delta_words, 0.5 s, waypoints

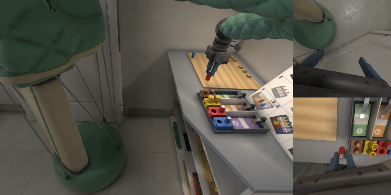R 346 402 682, 0 100 1, 31 0 -95, 21. L -625 650 909, 0 100 0, -77 0 63, 110. Base. Camera 1306, 5 65 75, 100 -7 0

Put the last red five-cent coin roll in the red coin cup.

R left 15 up 3 near 187 tipaway 0 close 21 L left 1 near 1 B500500500
